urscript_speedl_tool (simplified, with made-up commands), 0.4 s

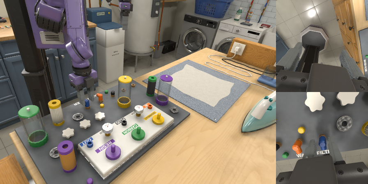R -174 453 583, 5 100 -4, -70 1 -72, 31. L -62 261 1053, 0 100 0, 22 0 -97, 94. Base. Camera 509, 5 56 83, 100 -8 0

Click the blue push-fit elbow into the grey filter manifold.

right: speedl(in_tool([0.000, 0.001, 0.017, -0.02, 0.01, 0.00]), a=5)
right: rq_move(254)
left: speedl(in_tool([0.000, 0.000, 0.000, 0.00, 0.00, 0.00]), a=5)
left: rq_move(0)
set_base([0.000, 0.000, 0.000])
